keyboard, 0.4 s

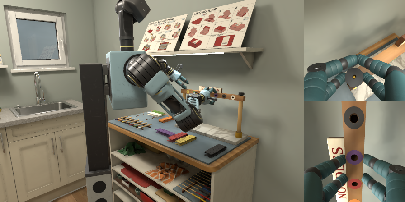R 373 221 1236, 70 -1 71, 1 100 1, 21, tips 18 -18 131, 19 19 131, -19 19 131, -19 -18 130. L 236 179 1424, 74 66 11, 15 0 -99, 0, tips 19 8 126, 19 -2 124, -19 -20 130, -19 20 130. Base. Camera 1368, 0 20 98, 100 2 0

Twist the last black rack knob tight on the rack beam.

R> x15 L> a1 r1 s5 e32 thumb 0 18 10 index 0 -26 18 middle 0 -24 17 ring 0 24 16
